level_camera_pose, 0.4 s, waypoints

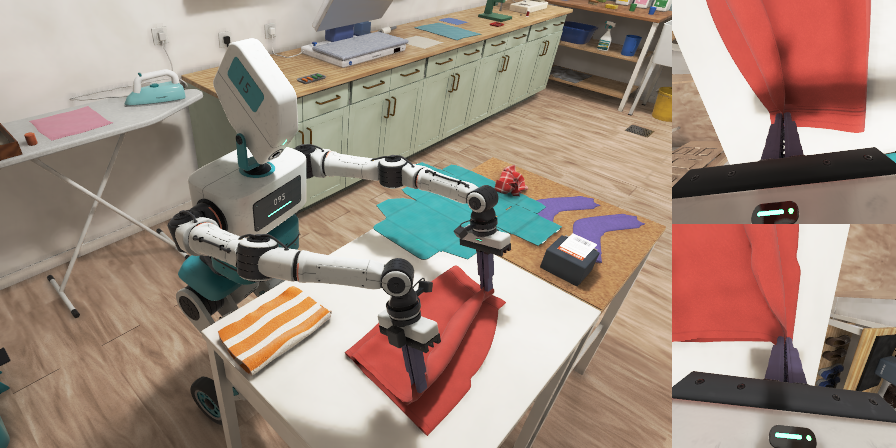R 206 862 610, 25 93 -29, 60 -38 -70, 3. L 450 893 957, 19 95 -23, -62 30 72, 3. Base. Camera 1099, 2 59 81, 100 -3 0
R551715403525593471560462430003 L612723489519595477438530572003 B500500500

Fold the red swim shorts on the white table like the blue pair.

R554726400527592470559460430003 L614729488521594475439533572000
